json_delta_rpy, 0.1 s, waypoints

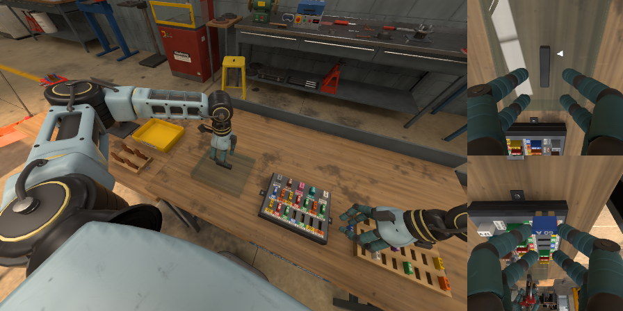R 371 -202 115, -3 45 -89, -100 -6 0, 26, tips 18 -21 131, 19 21 131, -19 17 130, -19 -17 130. L 424 240 113, 0 0 -100, 100 6 0, 38, tips 19 27 131, 19 -27 131, -19 -27 131, -19 27 131. Base. Camera 119 35 590, 54 29 -79, 47 -88 0

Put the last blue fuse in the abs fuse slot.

{"right": {"position": {"x": -4.7, "y": 142.2, "z": -15.8}, "rotation": {"roll": 0.6, "pitch": 0.2, "yaw": -0.3}, "grip": 0.10, "thumb": {"thumb_x": 0.0, "thumb_y": 7.0, "thumb_z": -2.4}, "index": {"index_x": 0.0, "index_y": -9.7, "index_z": -3.1}, "middle": {"middle_x": 0.0, "middle_y": -5.3, "middle_z": -1.9}, "ring": {"ring_x": 0.0, "ring_y": 5.1, "ring_z": -1.6}}, "left": {"position": {"x": -0.2, "y": 0.4, "z": -0.6}, "thumb": {"thumb_x": 0.0, "thumb_y": -0.3, "thumb_z": -0.8}, "index": {"index_x": 0.0, "index_y": -0.3, "index_z": 0.2}, "middle": {"middle_x": 0.0, "middle_y": -0.3, "middle_z": 0.2}, "ring": {"ring_x": 0.0, "ring_y": 0.3, "ring_z": 0.2}}, "base": {"forward": -0.2, "left": -0.2, "turn_left": 0.0}}
